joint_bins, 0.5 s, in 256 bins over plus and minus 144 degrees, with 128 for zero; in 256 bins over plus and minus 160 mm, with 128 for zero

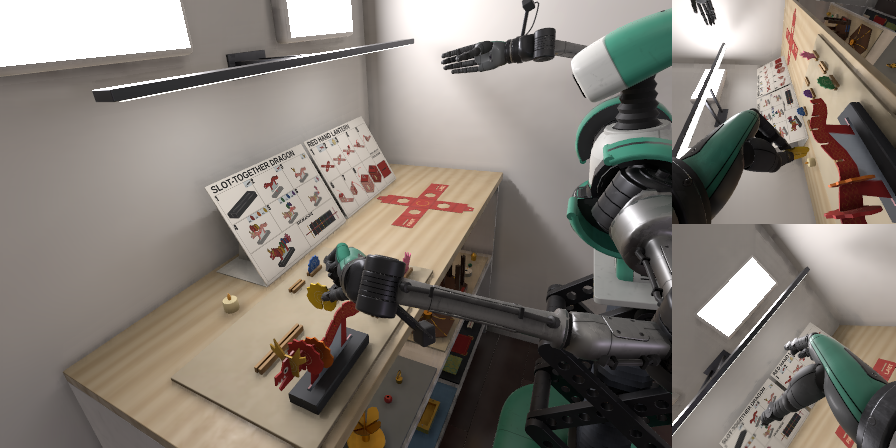R joints 27 112 24 135 -116 58 -23, 469 -229 492, 82 56 -14, 56 -83 -2, 96, tips 15 -12 123, 21 106 124, 4 106 125, -13 107 122, -28 104 102. L joints 119 105 -104 97 140 -57 -120, 479 475 180, 76 -1 -65, -11 98 -14, 0, tips 15 -39 125, 17 -52 126, 7 -45 64, -10 -42 57, -22 -41 52. Torso joints 227. Base. Camera 155 942 580, 49 -76 -43, -86 -50 -10

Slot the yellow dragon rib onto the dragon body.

128 128 128 128 128 128 128 255 128 128 128 128 128 128 128 128 128 128 128 128 128 128 128 127 127 125 122 133 122 119 0 128 128 128 128 128 128 128 128 128 128 128 128 128 128 128 128 128 128 128
